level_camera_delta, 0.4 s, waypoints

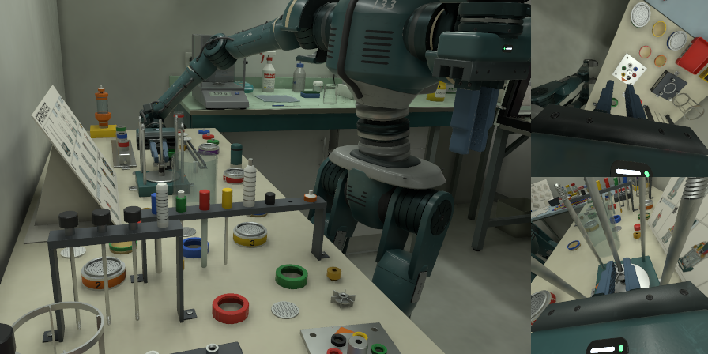R -271 363 1207, 33 32 -89, -94 0 -35, 16. L 245 117 518, 1 100 -1, -84 0 -54, 22. Base. Camera 449, 2 32 95, 100 -5 0

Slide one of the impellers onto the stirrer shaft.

R501500502506500500499 L497499501500500500500 B500500500
